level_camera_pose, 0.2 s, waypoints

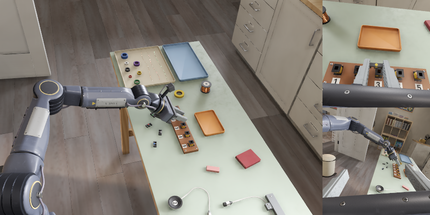R 111 750 310, -40 7 91, 85 -35 40, 110. L 128 946 919, 75 63 21, 28 -1 -96, 24. Camera 1013, 3 70 71, 100 -5 0
R528688328460507591585465540110 L532736480575563521528499404024

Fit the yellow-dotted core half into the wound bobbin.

L529737492575563522528500404014
